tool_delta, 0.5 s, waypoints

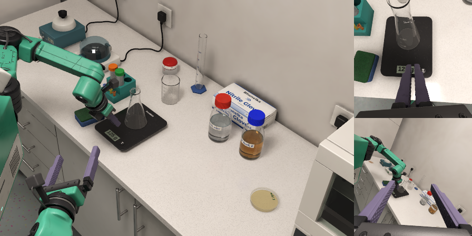R -188 793 759, 8 7 99, 92 -39 -4, 80. L -165 1135 1253, 31 88 37, 77 0 -63, 6. Camera 2145, 3 66 75, 100 -4 0

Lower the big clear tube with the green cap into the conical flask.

R499501501 L557436482520502465516
